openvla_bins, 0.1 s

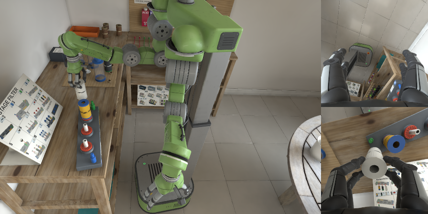R -457 -133 1149, -8 72 69, -11 68 -73, 39, tips 18 -28 146, 18 27 146, -18 28 146, -18 -29 146. L 21 322 749, -8 73 68, -92 22 -34, 126, tips 18 74 147, 18 -74 147, -18 -74 147, -18 74 147. Base. Camera 965, 8 -73 -68

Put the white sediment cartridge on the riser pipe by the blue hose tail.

118 134 118 130 127 129 49 128 128 128 128 128 128 128 128 128 128 128 128 128 128 128 128 128 128 255 128 128 128 128 128 128 128 128 128 128 128 128 128 128 128
